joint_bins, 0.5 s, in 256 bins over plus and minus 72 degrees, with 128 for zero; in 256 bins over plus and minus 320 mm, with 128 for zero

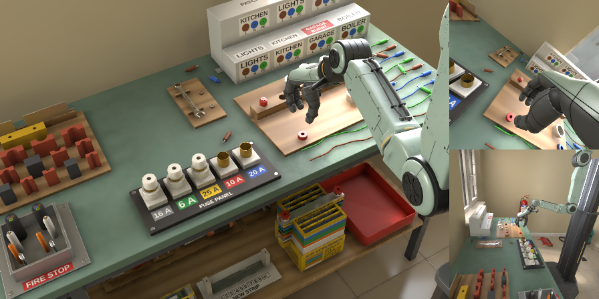R joints 13 -9 108 9 -63 -14, 510 -50 105, 0 1 -100, 100 0 0, 35, tips 19 29 149, 31 83 150, 8 83 150, -13 48 79. Torso joints 832. Base. Camera -283 536 975, 64 -29 -71, -47 -88 -6

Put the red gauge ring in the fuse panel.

129 128 123 130 132 125 78 128 128 128 128 128 128 128 128 128 128 128 128 128 128 128 128
